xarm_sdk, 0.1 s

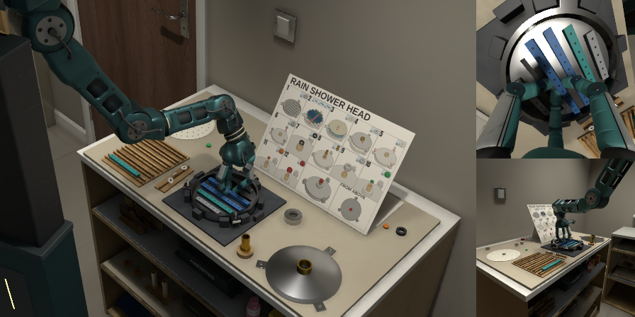R 399 -285 51, -20 8 -98, -13 99 10, 15, tips 0 -14 152, 17 10 153, -11 6 152. Base. Camera -820 -784 1171, 74 29 -61, 39 -92 3
arm.set_servo_cartesian([399.3, -285.4, 51.2, 174.0, -10.8, -171.5])
arm.set_gripper_position(84)
arm.move_thumb(0.0, -14.4, 151.5)
arm.move_index(17.0, 9.8, 152.9)
arm.move_middle(-11.1, 6.4, 152.1)
base.move(0.0, 0.0, 0.0)

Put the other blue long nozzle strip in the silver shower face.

arm.set_servo_cartesian([398.4, -285.2, 48.1, 174.1, -10.8, -171.5])
arm.set_gripper_position(0)
arm.move_thumb(0.0, -13.7, 151.7)
arm.move_index(11.7, 7.2, 151.1)
arm.move_middle(-8.0, 4.9, 150.5)
